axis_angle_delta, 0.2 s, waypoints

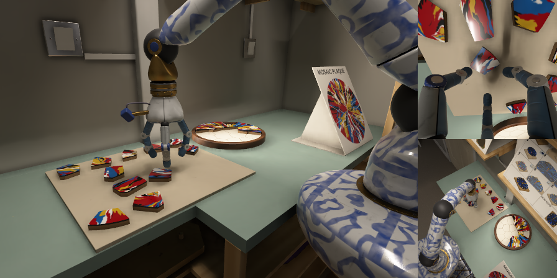R 504 227 60, 0 -1 -100, 81 -58 1, 64, tips 0 -40 147, 34 20 146, -35 20 147. Base. Camera 28 541 294, 68 -66 -32, -69 -72 1

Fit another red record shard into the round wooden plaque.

position: -0.2 1.9 -1.7; rotation: 0.11 -0.01 -0.99 4.4; thumb: 0.0 0.0 0.0; index: -0.1 0.0 0.1; middle: 0.0 0.0 0.0
